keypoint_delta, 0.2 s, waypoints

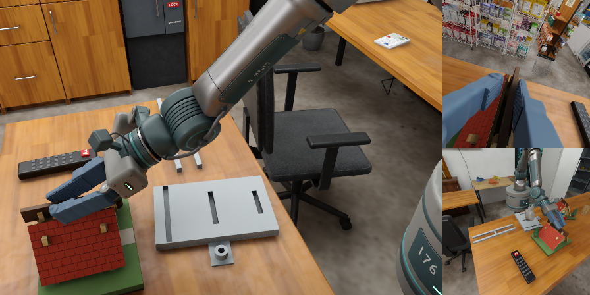R -257 469 447, -85 46 -25, -30 -2 95, 22. Base. Camera 608, 0 63 78, 100 0 0

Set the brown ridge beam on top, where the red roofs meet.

R499495501512500463489499536 B500500500
